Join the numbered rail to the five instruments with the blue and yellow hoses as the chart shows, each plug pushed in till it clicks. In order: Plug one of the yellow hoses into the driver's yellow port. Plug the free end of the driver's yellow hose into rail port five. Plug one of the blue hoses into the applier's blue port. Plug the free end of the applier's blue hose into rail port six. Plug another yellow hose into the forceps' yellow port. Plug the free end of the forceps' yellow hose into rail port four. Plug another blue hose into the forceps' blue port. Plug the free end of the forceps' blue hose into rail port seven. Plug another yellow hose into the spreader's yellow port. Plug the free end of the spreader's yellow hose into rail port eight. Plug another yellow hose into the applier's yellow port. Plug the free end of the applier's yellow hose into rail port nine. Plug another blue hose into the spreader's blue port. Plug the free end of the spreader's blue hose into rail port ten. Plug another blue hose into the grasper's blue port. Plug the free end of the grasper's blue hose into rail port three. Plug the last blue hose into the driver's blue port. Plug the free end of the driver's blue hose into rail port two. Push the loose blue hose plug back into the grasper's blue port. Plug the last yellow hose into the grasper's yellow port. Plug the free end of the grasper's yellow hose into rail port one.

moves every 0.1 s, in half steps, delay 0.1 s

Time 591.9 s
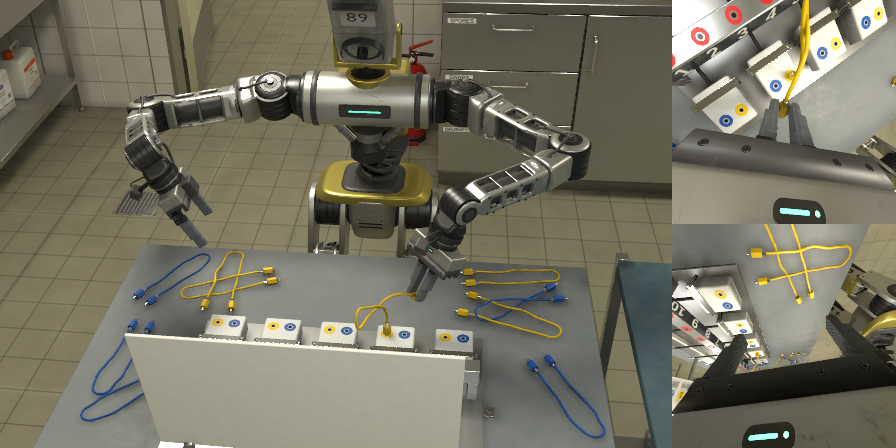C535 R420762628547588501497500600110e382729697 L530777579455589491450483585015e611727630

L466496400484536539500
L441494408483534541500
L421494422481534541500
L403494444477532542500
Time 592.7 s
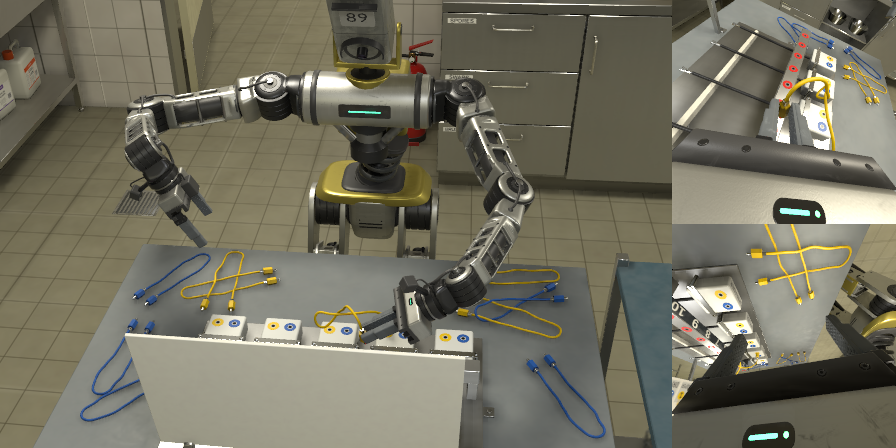C535 R420762628547588501497500600110e382729697 L498775554411546503501496600015e576745619

L460522504492508514500
L481520501
L493518502
L498514501
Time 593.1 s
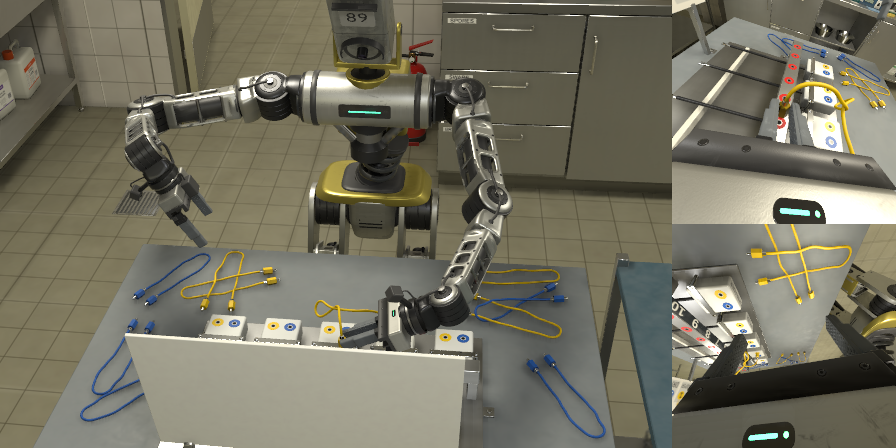C535 R420762628547588501497500600110e382729697 L492780555409540504505500600015e569748619

L498508499
hold
L500500500
hold
hold
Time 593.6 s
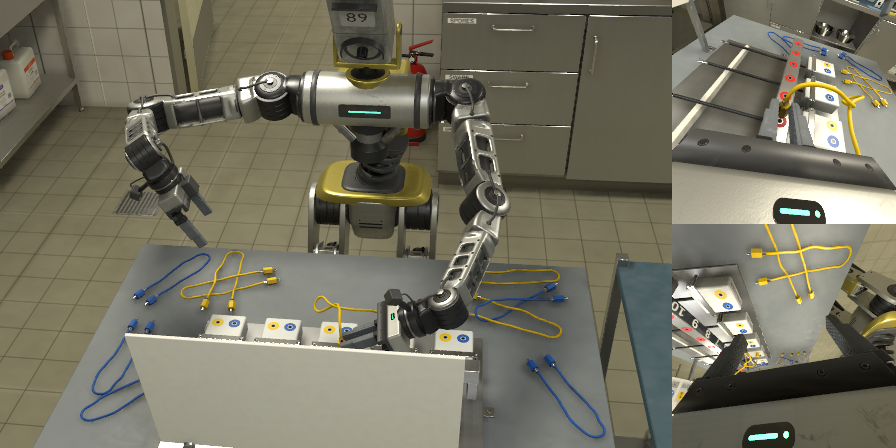C535 R420762628547588501497500600110e382729697 L492781555409540504505500600015e568748619

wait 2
L502502501499500504500
L504504499500502506500
L504508499
L500508500499500502500
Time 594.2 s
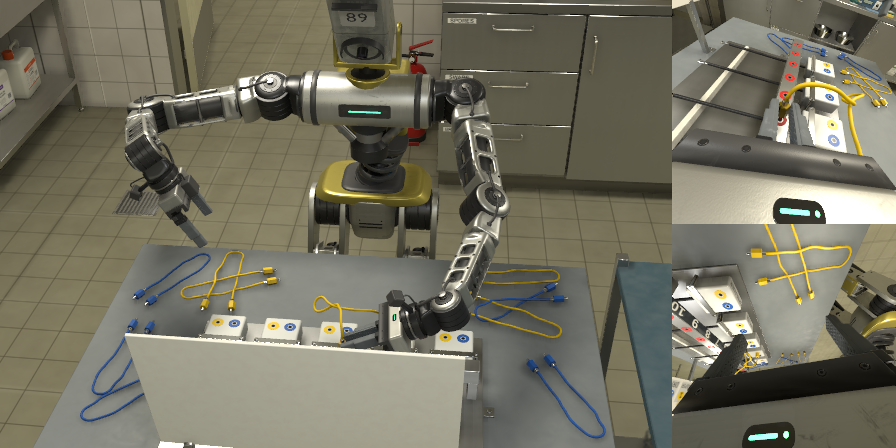C535 R420762628547588501497500600110e382729697 L493782555408538505506500600015e567748619

L500510500
L500510500
L500512500
L500516500
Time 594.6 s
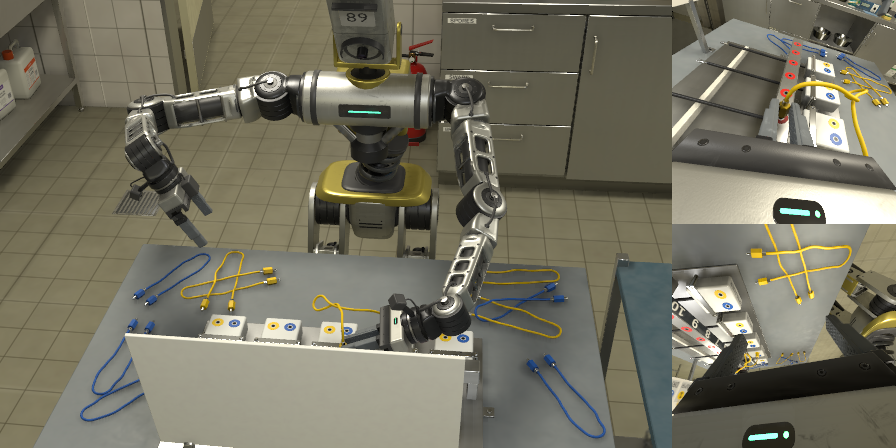C535 R420762628547588501497500600110e382729697 L493783555407537505505500600015e566749619

L502518501
L502522501
L502524501
L500500500501500498500
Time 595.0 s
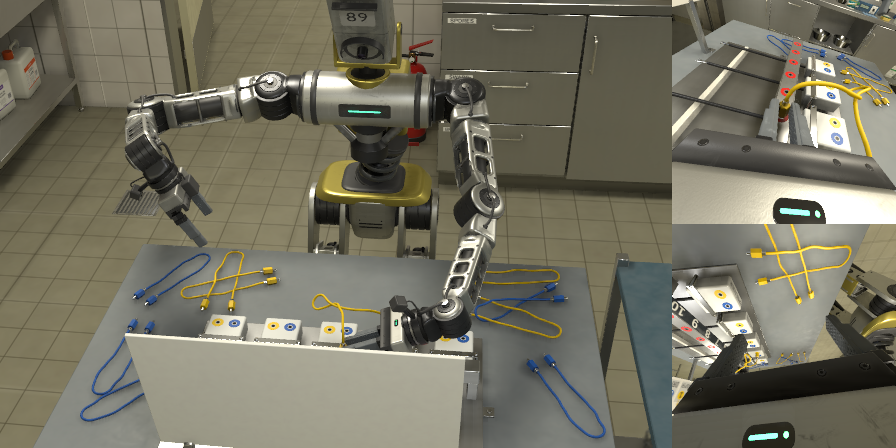C535 R420762628547588501497500600110e382729697 L493784555407536505506501600015e565749619

hold
hold
hold
hold
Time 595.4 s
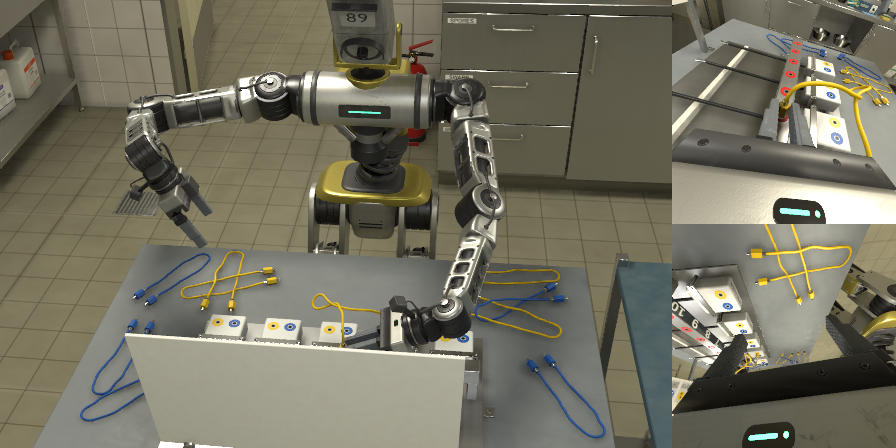C535 R420762628547588501497500600110e382729697 L493784555407536505506501600015e566749619

hold
L500502500
L500506500501500498500
L500512500
L502516501
L502522501
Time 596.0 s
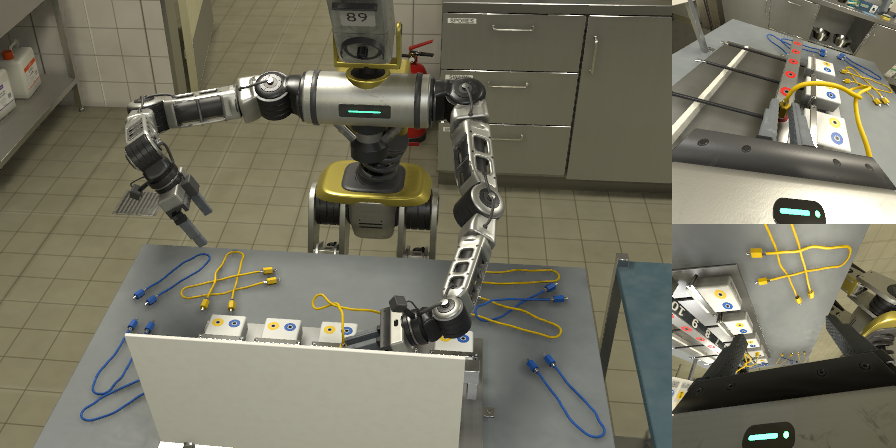C535 R420762628547588501497500600110e382729697 L493784555407536505506501600015e565749619

L502526501
L502530501
L502534499
L502536499
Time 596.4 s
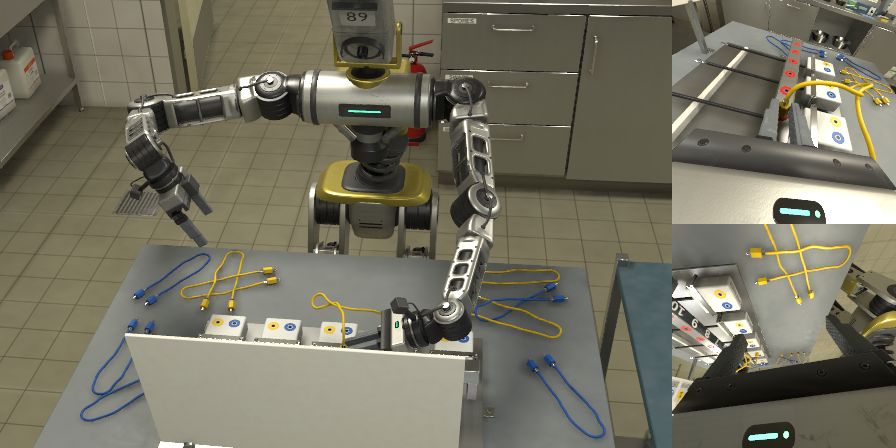C535 R420762628547588501497500600110e382729697 L493785555406535505506501600015e562749619

L504536499
L504540499
L499504496501500498500
hold
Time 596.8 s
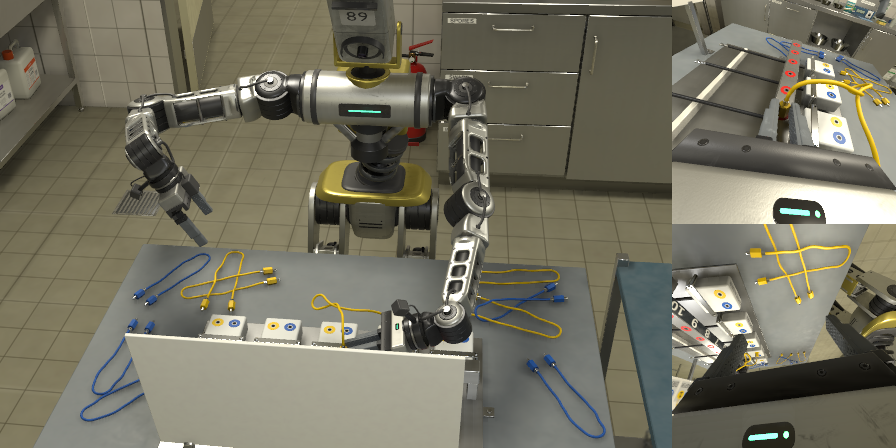C535 R420762628547588501497501600110e382729697 L493785555406533506506501600015e560749619

hold
hold
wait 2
L501506496
L501510496
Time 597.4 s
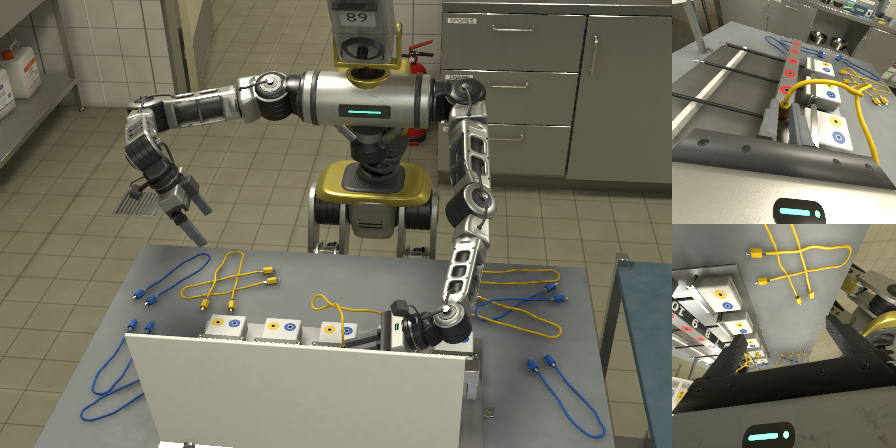C535 R420762628547588501497500600110e382729697 L493785555406534506507500600015e561748619

hold
hold
R494508492499492502486 L501508496
R483516485497482505460 L501504496501498498513
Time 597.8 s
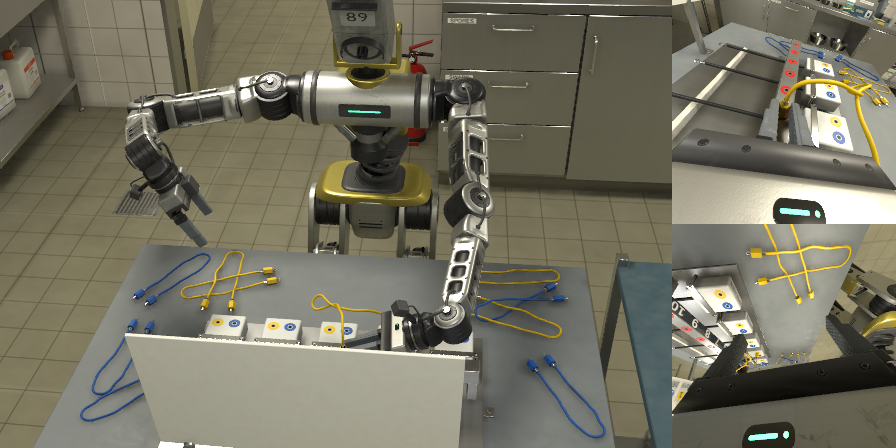C535 R420762628547588501496501600110e382729696 L493785555406533506507501600015e560748619

R470528474494468507461
R458540462493454511462 L502502499
R450548454490444514500 L511496499498500499500
R443552450490436514496 L525492498
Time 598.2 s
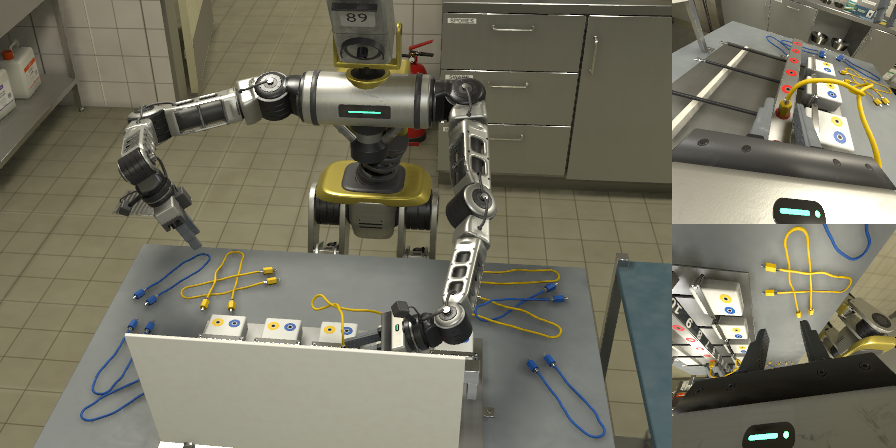C535 R413769621540591510468504595032e385734685 L493786555406534505506500600028e563749619

R439554447493434513500 L542480496
R439556447495432511500 L561468495
R437556447496432509500 L573452496
R439554447498434508500 L577442497
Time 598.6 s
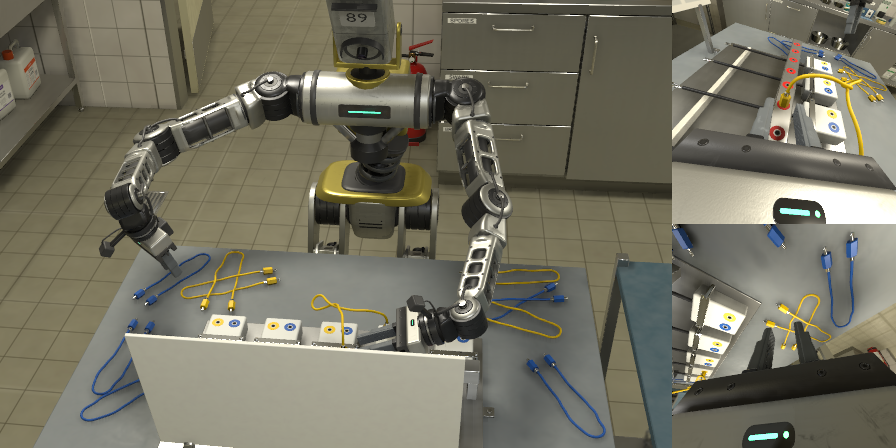C535 R399781610525594522426504567028e393737667 L504780554406534505506501600028e575749620

R446550453500444508500 L571438498
R453544457500456506500 L565440496
R461540467501468504500 L563440498504500499500
R473536477499480504500 L564442500509498498500
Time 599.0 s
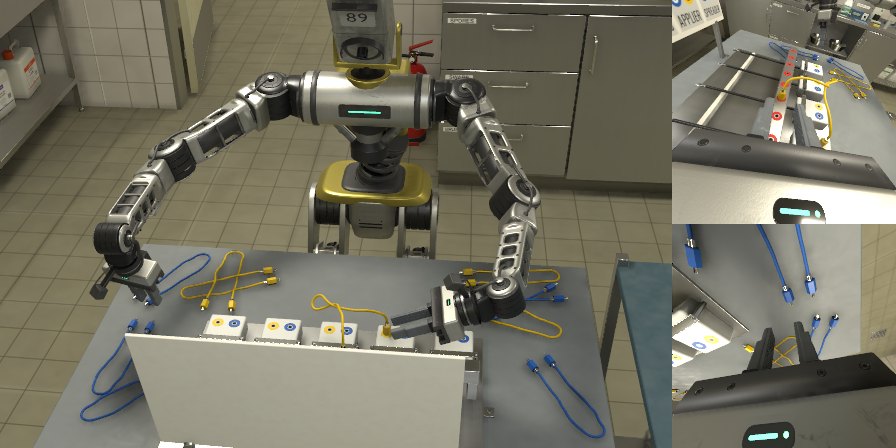C535 R388791600512595529406501534028e407735651 L520767553406534505506500600028e587743621

R485530488499488504500 L562452510518494494500
R492524498 L553468520532490490500
R496516501 L542486527545484485500
R498512499 L535498532554478481500
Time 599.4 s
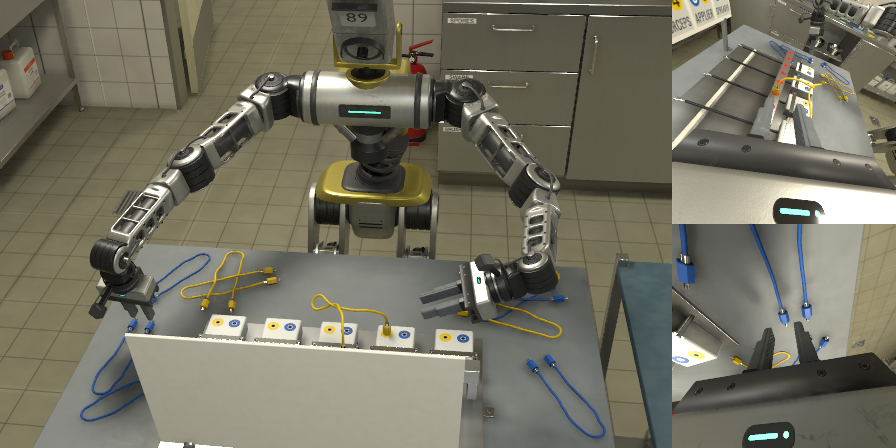C535 R386797598508595530404500527028e413736646 L532758556408539506499482598028e597739624

L534504538559474480500
R500502500 L533506540559472478500
L533506540557472478500
L532504537557470478500
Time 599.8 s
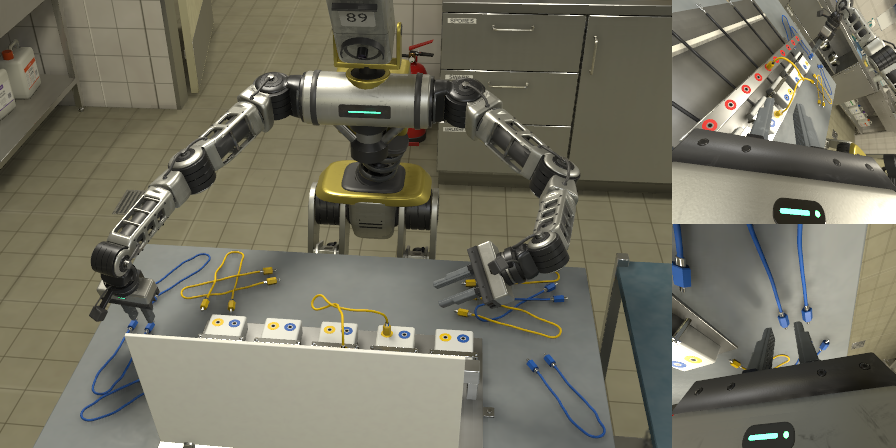C535 R385798598508595530404499527028e413736646 L539758563413549507477448582028e606737628

L534504538557468478500
L534504538555466477500e535474525
L534504538554462477500e535472525
L533504540554460477500
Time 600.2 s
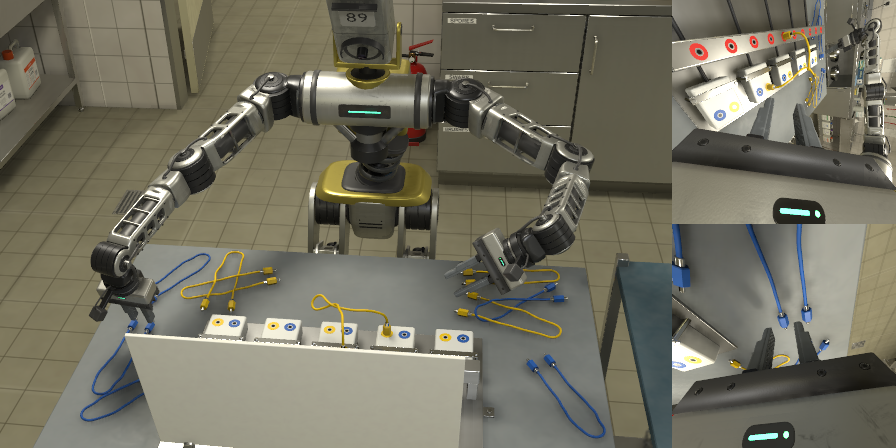C535 R385798598508595530404500527028e413736646 L547759572422561510447425539028e616730635

L533506540552460476500
L534504538550460476500
L534504538548458475500
L534504538548456475500
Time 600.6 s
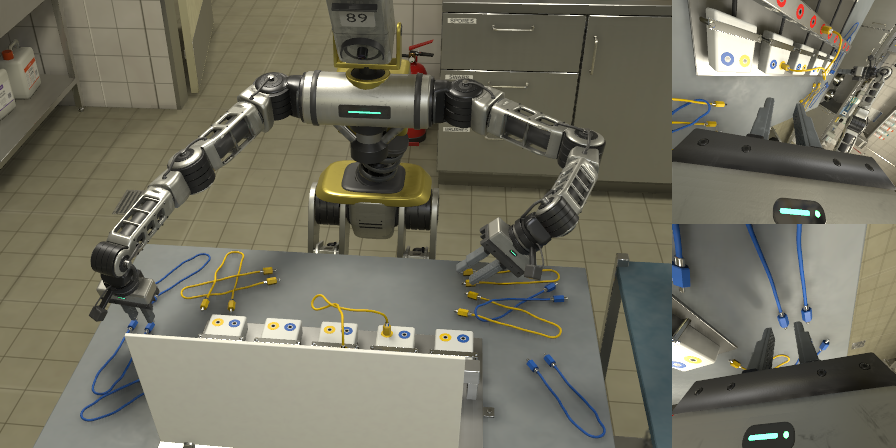C535 R385799598508595530404500527028e413736646 L555760581430570512428431491028e622726641

L534504538546454475500
L534504538544452474500
L533504540541450476500
L534504538539450475500
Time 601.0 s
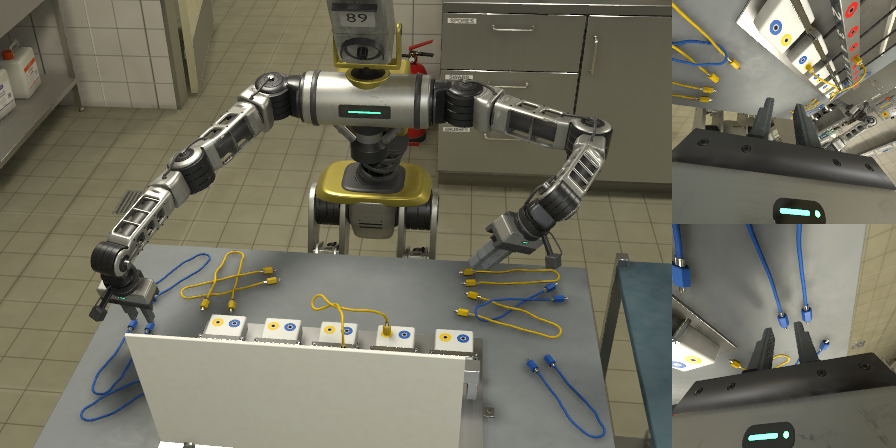C535 R385799598508595530404500527028e413736646 L562761589440579514429456444028e627724647

L534504538538450475500
L533502540536448474500
L533502540531454477500
L534502538523464481500
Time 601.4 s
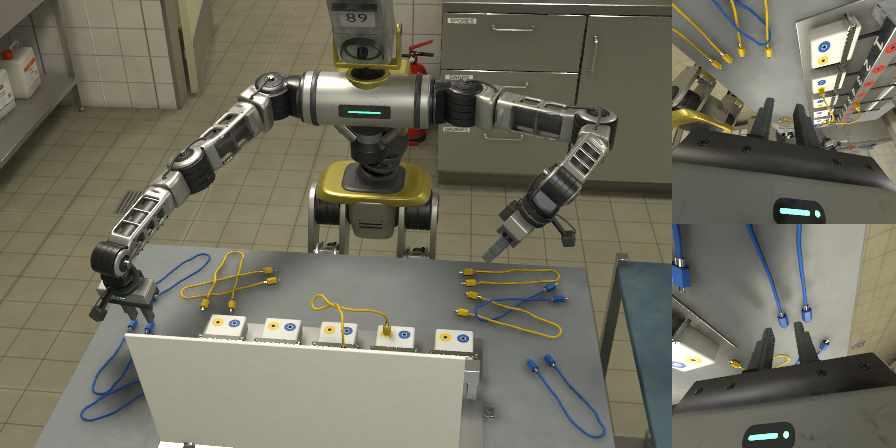C535 R385799598508595530404500527028e413736646 L570762598450585515453488413028e631722654

L527502532516476488500
L521502524508486494500
L511500513505494497500
L503500505
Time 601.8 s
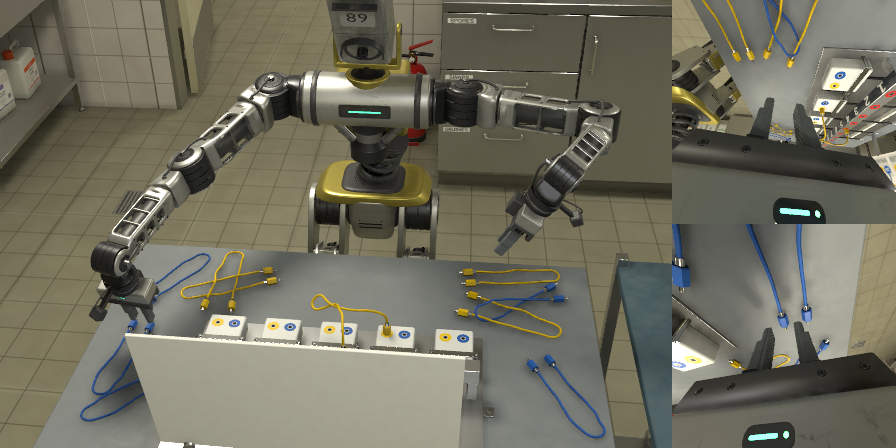C535 R385798598508595530404500527028e413736646 L575762604454588516467500405028e633722659

L500500500
hold
hold
R501504502
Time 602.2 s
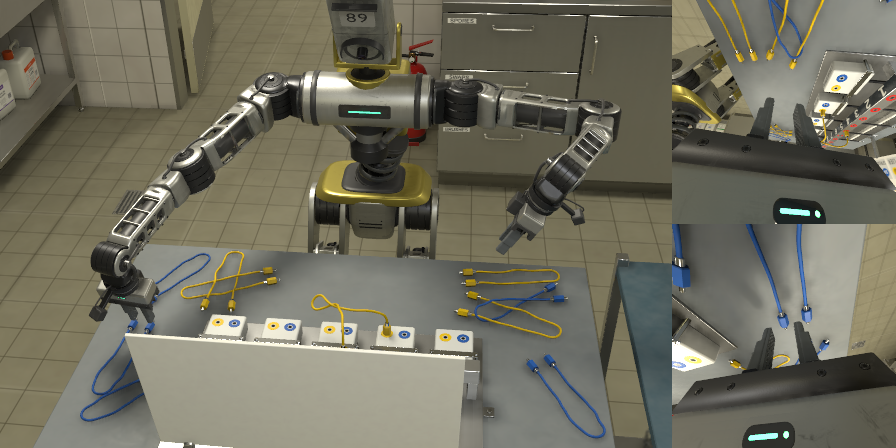C535 R385798598508595530404499527028e413736646 L575762605455588517467501405028e633722659

R503512505
R504524507499500498500
R506534508
R504538509
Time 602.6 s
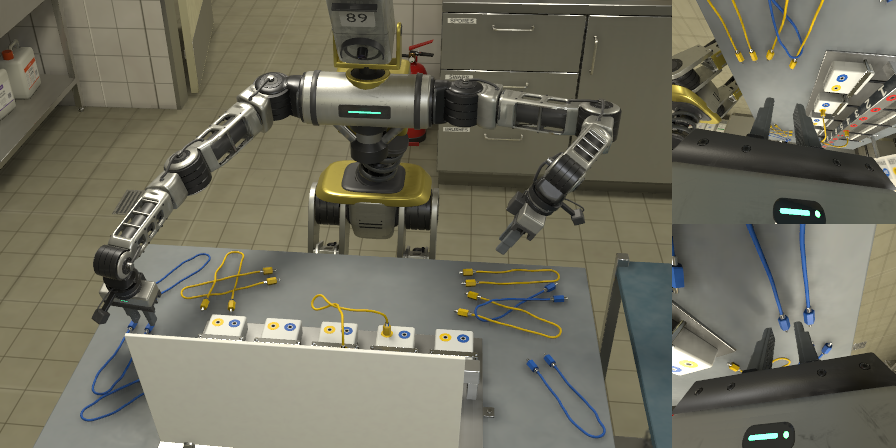C535 R386803600509595530404500527028e410739649 L575762605455588517467501406028e633722659

R504536509
R502528507
R501518504500500500472
R499510502
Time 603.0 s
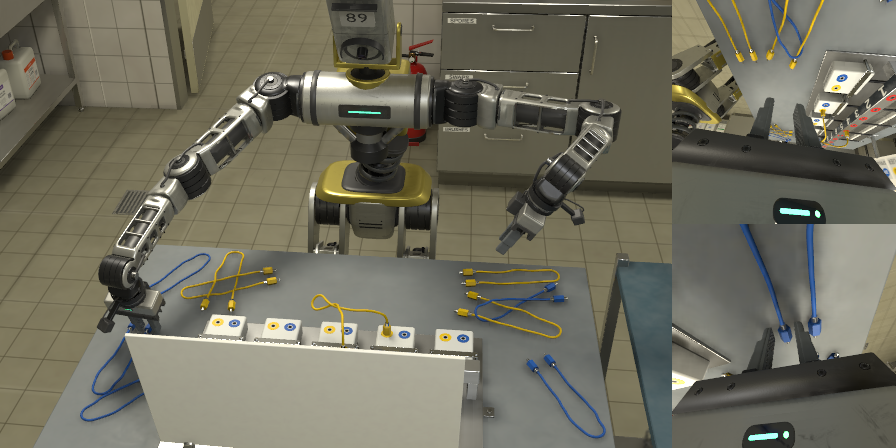C535 R387809601509595529404501527029e410742650 L575762605455588517467501406028e633722659

hold
hold
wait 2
R502496501
R501486502500500500500
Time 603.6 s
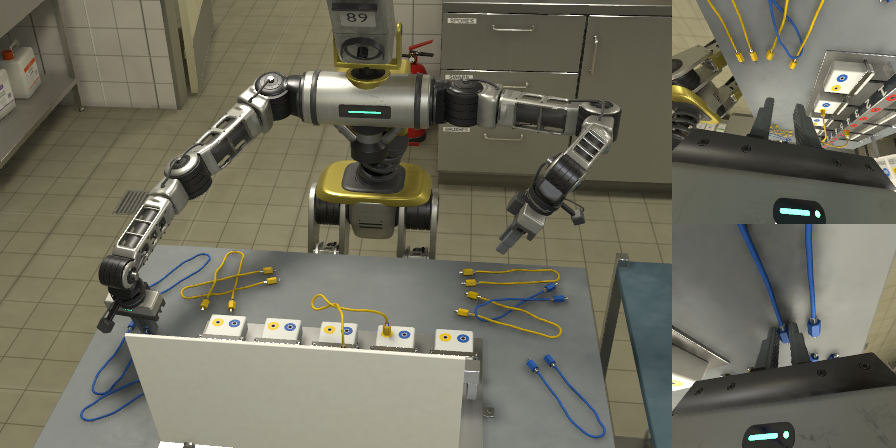C535 R387809601508595529404500527015e409742650 L575762605455588517467501406028e633722659

R500464508
R503444513
R504424524
R505410536
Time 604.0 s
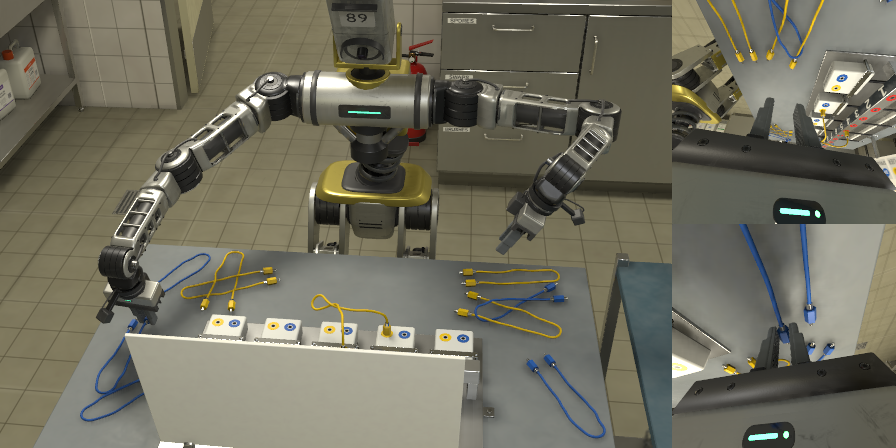C535 R387802603508595529404500527015e403740656 L575762605455588517467501406028e633722659

R505400545
R510398550501500498500e453446554
R519406553499498498500e456436559
R532422554495498495500e463454565 Le500496500
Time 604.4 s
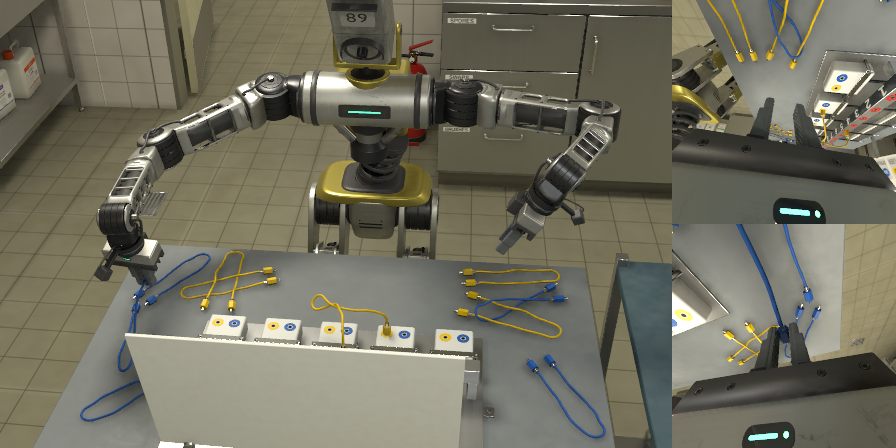C535 R389778614508596528403500526015e389728672 L575762605455587517467501406028e633722659

R552446555484494490500e465480578
R571468553473490485500e466488590
R589486546463486482500
R601496532458482479500
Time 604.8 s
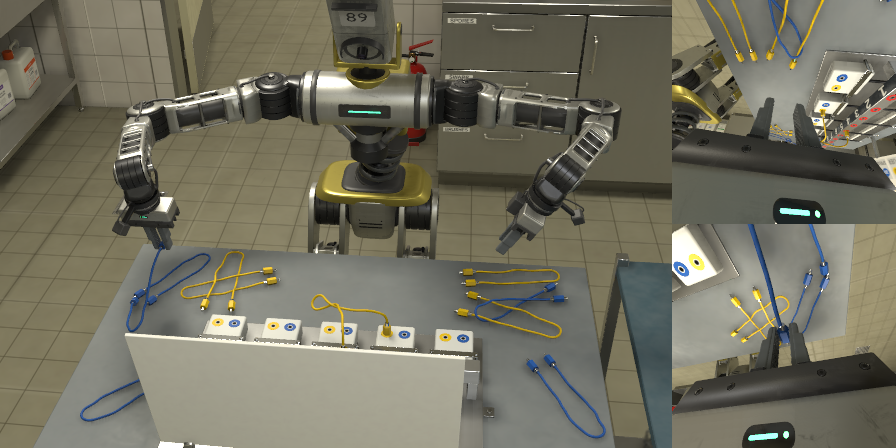C535 R402768625513598514402511519015e382725691 L575762605455588517467501406028e633722659

R608498513454480480500
R613498496449480481500
R616498482448480485500
R613502469446482486500
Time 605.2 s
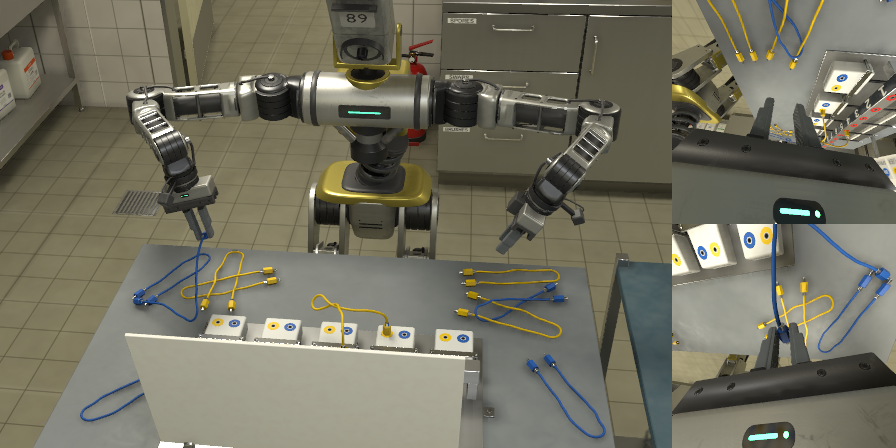C535 R426768628526595482404526498015e381725703 L575762605455588517467501406028e633722659

R602514458445482488500
R590526449444482492500
R574542438444484494500
R560554429443486496500
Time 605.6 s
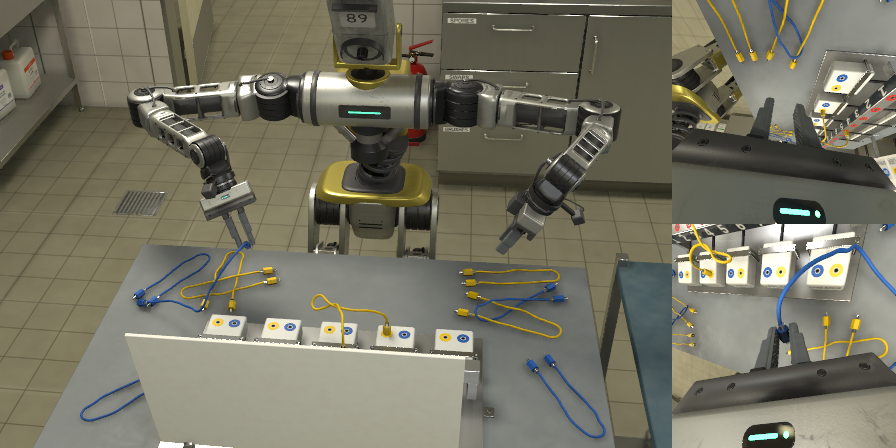C535 R447772618536579450407526474015e381728701 L575762605455588517467501406028e633722659

R553556423445488498500e513564458
R552550420444490500500e523590458
R548540417448492501500e534606463
R544530416452494502500e551622472
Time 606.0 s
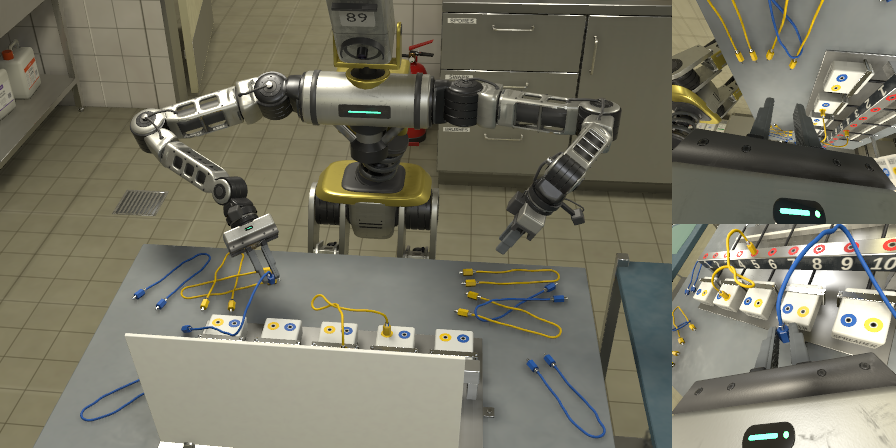C535 R458784602542553427410513458015e386746692 L575762605455588517467501406028e633721659

R535526428462498503500e559620486
R524526446475500502500e558600499
R512522468487502503500e543566503
R504520486e524534504
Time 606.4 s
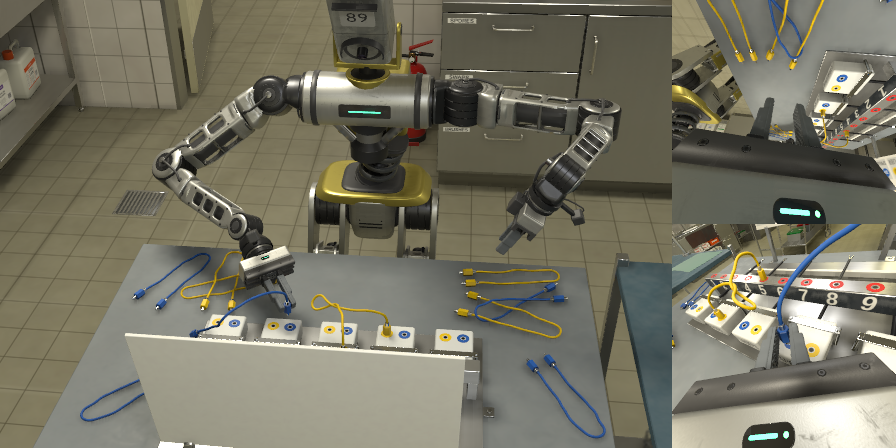C535 R465789588544535417411501454015e397766690 L575762605455588517467501406028e633721659

R500514494e513518505
R501510498e509512504
Re503506503
hold
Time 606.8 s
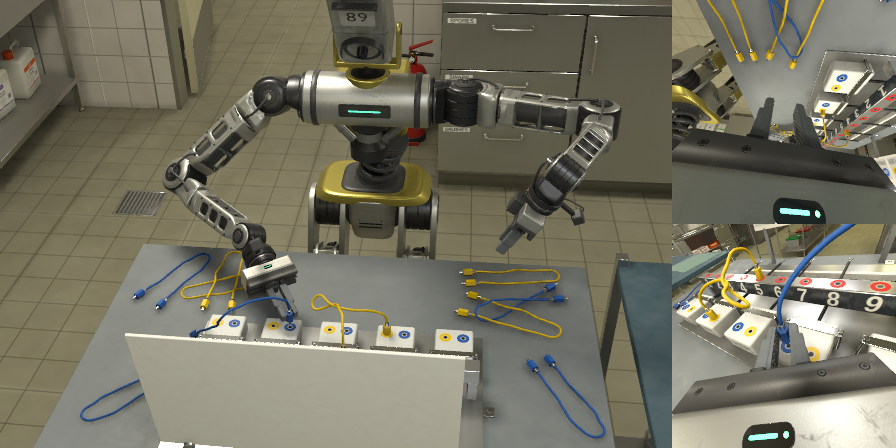C535 R465791587543534416411500455015e399769691 L575762605455588517467501406028e633721659

hold
hold
R501504498
R501508498502500501500e504504499
R502510501504498501500e506506502
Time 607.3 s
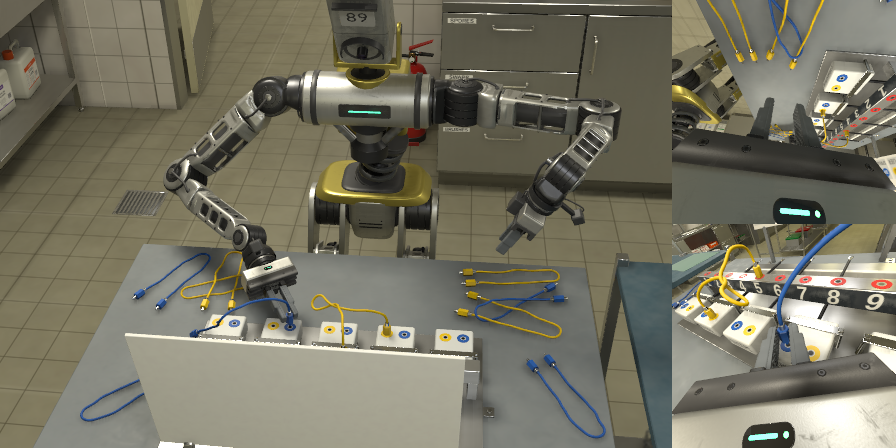C535 R465792587543534416411500455015e399769691 L575762605455588517467501406028e633721659

R502510501e505508503
R500510500e507510504
R501514502e507512506
R501516502502500501500e509512506
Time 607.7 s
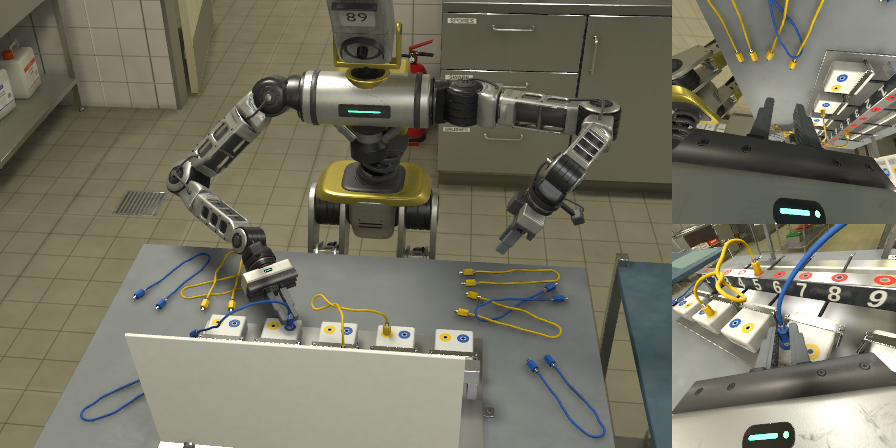C535 R465793587543535417411500454015e401771692 L575762605455588517467501406028e633721659

R501518502
R501522502
R499524502e509512506
R499528502
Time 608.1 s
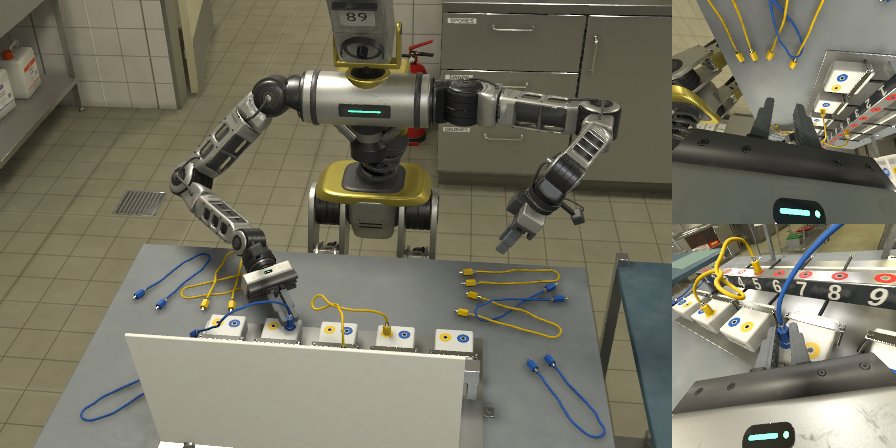C535 R465794587543534416411500454015e402773693 L575762605455588517467501406028e633721659

R499532504
R499534504e511512507
R501532504
R499536504
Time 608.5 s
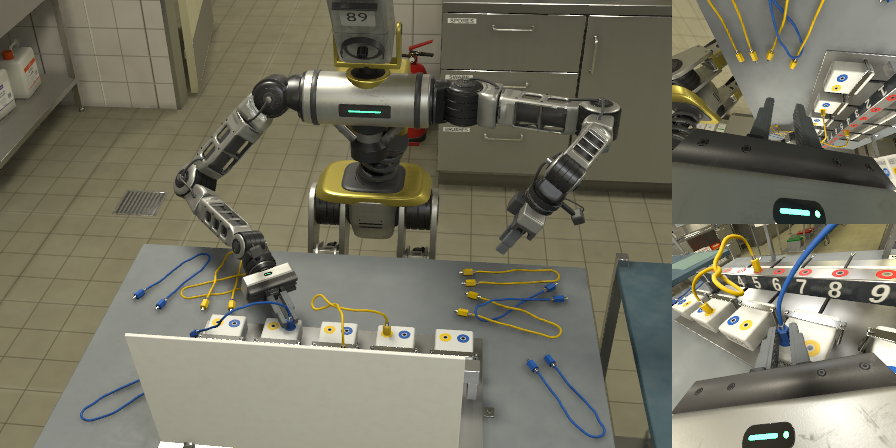C535 R465795587543532416411500454015e404775695 L575762605455588516467501406028e633721659

R499540504e511512505
R499546504
R499502498500500500500e497496497
hold
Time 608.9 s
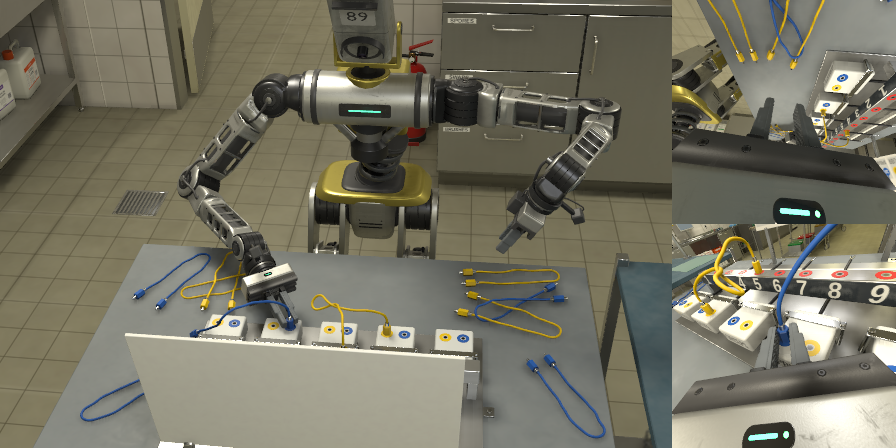C535 R465795587544530415411500454015e405776696 L575762605455588517467501406028e633721659

hold
hold
hold
hold
R501506498
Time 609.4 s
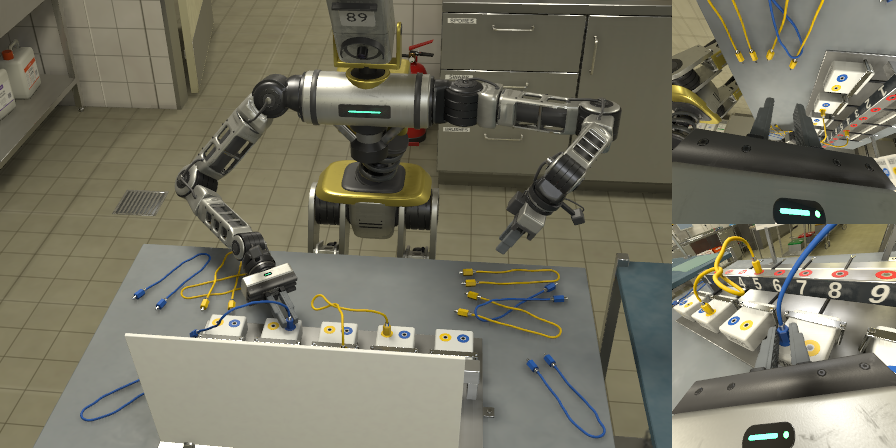C535 R465795587544531416411500454015e404776695 L575762605455588517467501406028e633721659

R501510498
hold
hold
Re508508502
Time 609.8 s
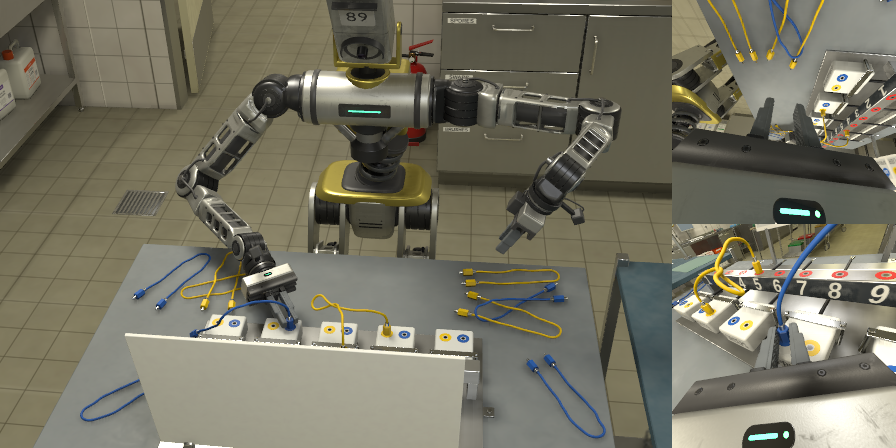C535 R465795587544530415411500454015e404776695 L575762605455588517467501406028e633721659

R499508498504500501513
hold
hold
hold
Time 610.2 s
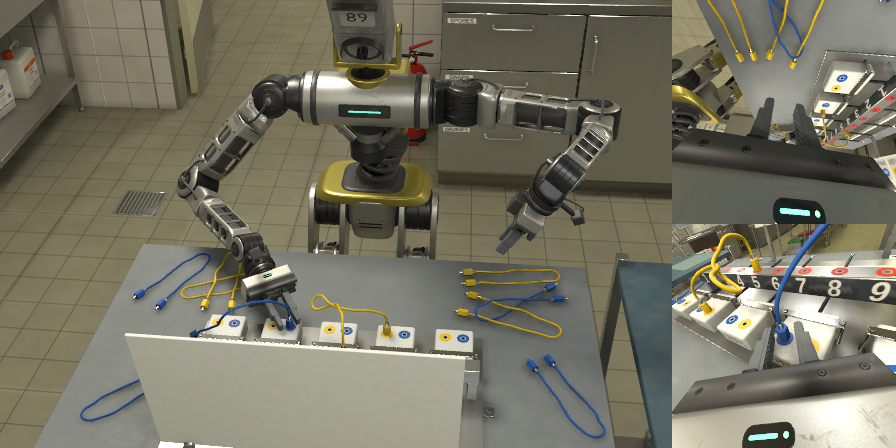C535 R465796587544532416411500454028e405776695 L575762605455588517467501406028e633721659

R499500502
R496496509e502504515
R491490520e499504527
R487476536e492498539
R480464544501500502500e484490545
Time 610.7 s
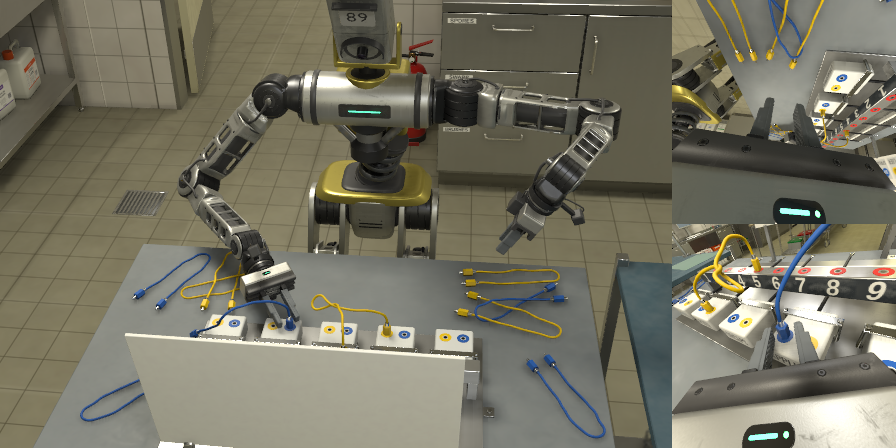C535 R464795590544532416411500454028e404777701 L575762605455588517467501406028e633721659

R469458540507498506500e466466528
R460462527515494512500
R441478512527490523500
R419498500537488532500
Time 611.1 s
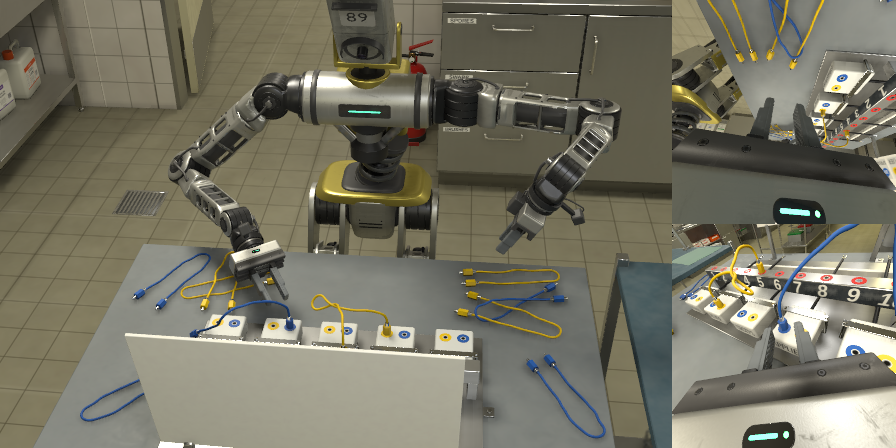C535 R457787597544539419412498452028e397769704 L575762605455588517467501406028e633721659

R403512491544486536500
R395518491550482538500
R394518493551478536500
R396518494549478533500
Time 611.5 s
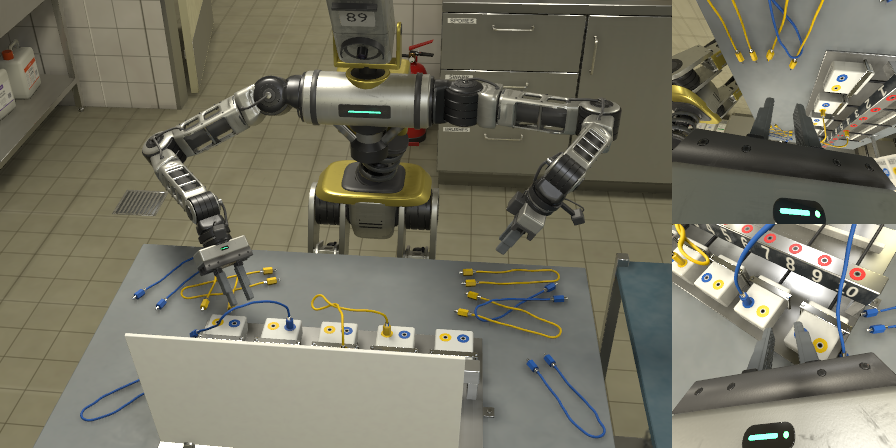C535 R434789596535577446421493439028e388751691 L575762605455588517467501406028e633721659

R404518494544480530500
R419516494537484524500
R442518493525490517500
R464520495514494510500
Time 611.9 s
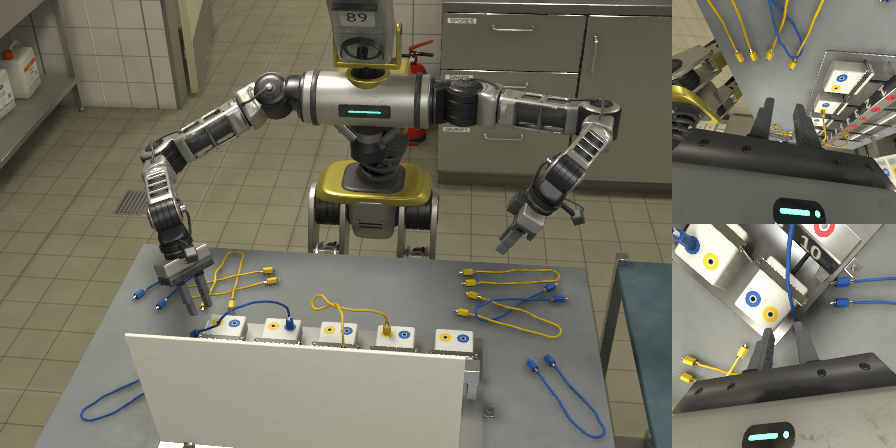C535 R415792595524594477431499427028e391749678 L575762605455588517467501406028e633721659

R485522496
R497518495
R502514499
R502508499
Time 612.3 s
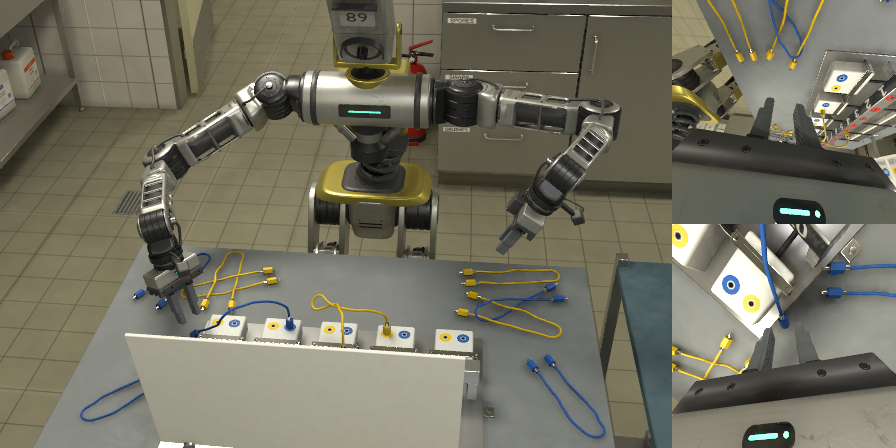C535 R412796594522596481433501426028e392749676 L575762605455588517467501406028e633721659

R501504498
hold
hold
R502508499
